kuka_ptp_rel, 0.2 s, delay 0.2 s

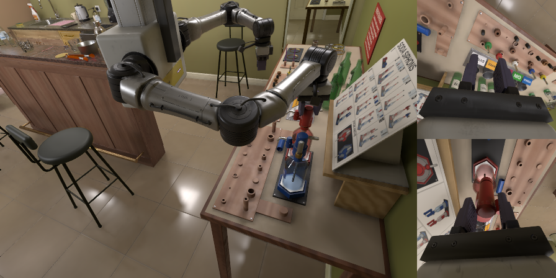R joints 81 19 -73 78 -101 101 139, 604 -81 290, 0 0 -100, -99 -13 0, 38. L joints 93 65 -94 124 91 -89 69, 418 299 283, 0 0 -100, -16 99 0, 29. Torso joints 456. Base. Camera 472 -793 751, -25 72 -65, 97 24 -10

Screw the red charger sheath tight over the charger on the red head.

R: PTP_REL {A1 0.74, A2 0.21, A3 -1.22, A4 0.12, A5 0.73, A6 -0.84, A7 -23.42}
